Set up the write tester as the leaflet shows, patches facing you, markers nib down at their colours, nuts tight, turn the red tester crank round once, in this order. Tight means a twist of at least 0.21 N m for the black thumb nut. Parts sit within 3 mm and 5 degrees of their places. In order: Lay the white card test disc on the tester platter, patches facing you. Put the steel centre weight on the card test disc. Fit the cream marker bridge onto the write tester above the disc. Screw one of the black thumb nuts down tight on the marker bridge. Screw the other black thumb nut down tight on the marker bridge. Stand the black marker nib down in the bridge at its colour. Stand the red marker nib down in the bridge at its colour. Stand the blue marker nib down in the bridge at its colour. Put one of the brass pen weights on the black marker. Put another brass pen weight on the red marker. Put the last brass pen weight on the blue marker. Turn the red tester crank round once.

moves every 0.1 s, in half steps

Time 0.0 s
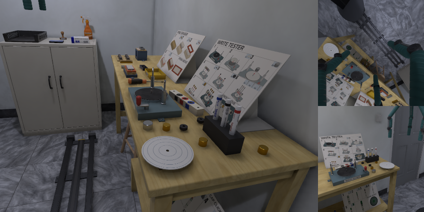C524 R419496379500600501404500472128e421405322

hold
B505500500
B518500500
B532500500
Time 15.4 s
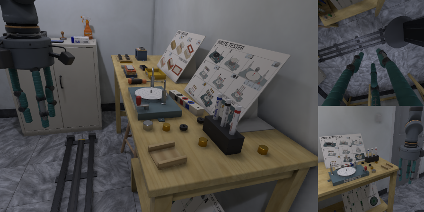C524 R428560363500600500566500425049e432427355

B501500498
B504500491
B508500481
B513500471
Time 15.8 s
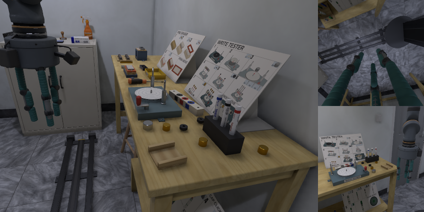C524 R432560366500600501563500423049e434427357

B519500461
B524501452
B527503444
B531504437
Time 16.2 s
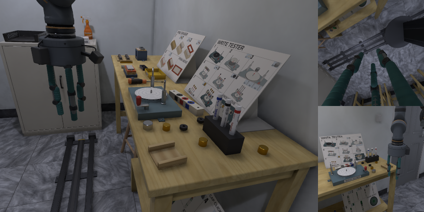C524 R445560376500600500550500414049e446427365

B534505431
B536508427
B536511424
B537513423
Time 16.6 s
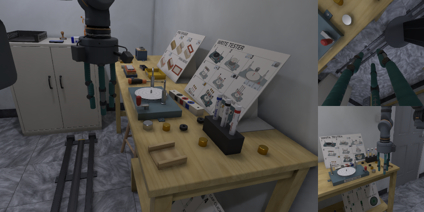C524 R465560386500600500530500404049e463427376

B536515422
B535517423
B532518425
B529519430
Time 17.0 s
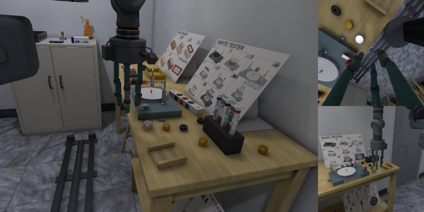C524 R483560391500600500506500400049e479427382

B525518436
B522517442
B518516450
B513514459
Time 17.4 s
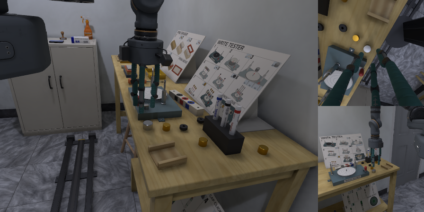C524 R494560391500600500489500401049e490427383

B510511468
B507507478
B504504488
hold
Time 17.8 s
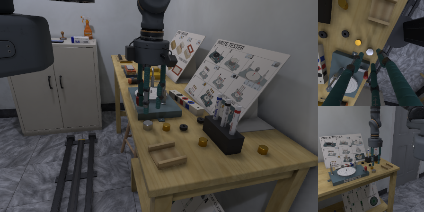C524 R497560391500600500484500401049e493427382

hold
hold
hold
hold
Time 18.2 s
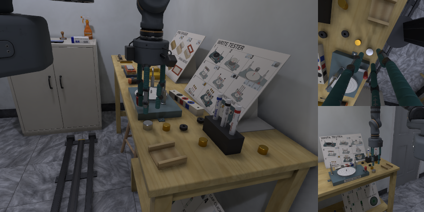C524 R497560390500600500484500401049e493427382

R497540504500504500500
R495574507500506500500
R495556505
hold
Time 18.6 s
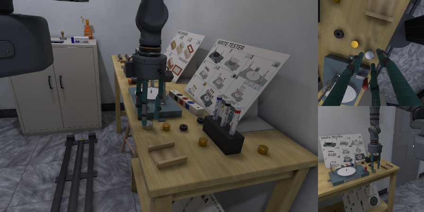C524 R496570392500600500481500402049e493438384

R500500502
hold
hold
hold
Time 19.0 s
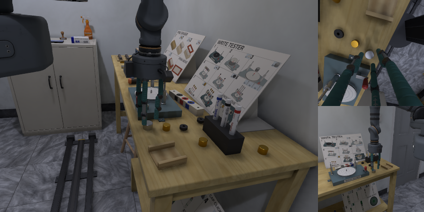C524 R496570392500600500481500402049e493438383

hold
R500498502
hold
hold
hold
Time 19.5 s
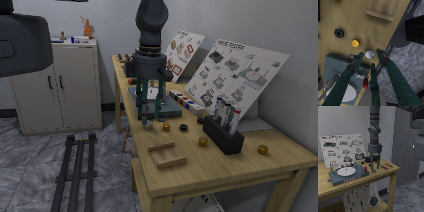C524 R496570392500600500481500402049e493438383

hold
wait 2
R504530503
R507554505
R506540503
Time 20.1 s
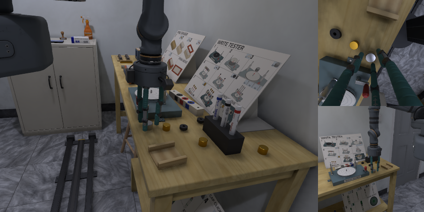C524 R497577392500600500481500402049e494444384

R502516502
hold
R500500500
hold
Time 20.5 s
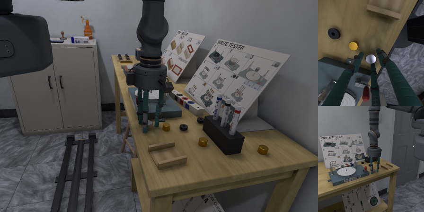C524 R497578393500600500481500402049e494446384

R502500500500500500460
R500500500500500500460
R500500500500500500460
R500500500500500500460
